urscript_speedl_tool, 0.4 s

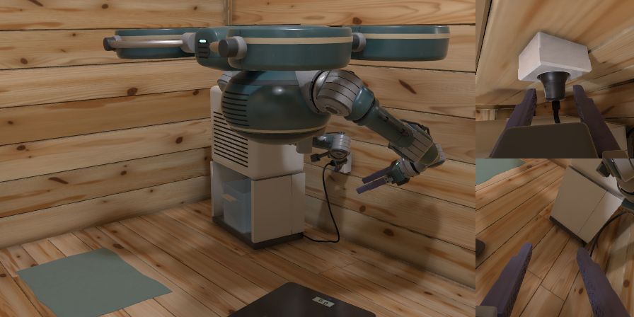R 379 476 1569, -71 51 48, 44 -20 87, 56. L 338 479 1859, 7 48 87, 35 81 -47, 46. Camera 782, 0 24 97, 100 1 0

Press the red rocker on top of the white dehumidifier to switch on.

speedl(in_tool([0.000, 0.000, 0.000, 0.00, 0.00, 0.00]), a=5) # right
rq_move(76) # right
speedl(in_tool([-0.027, 0.005, -0.105, -0.16, 0.00, -0.05]), a=5) # left
rq_move(109) # left
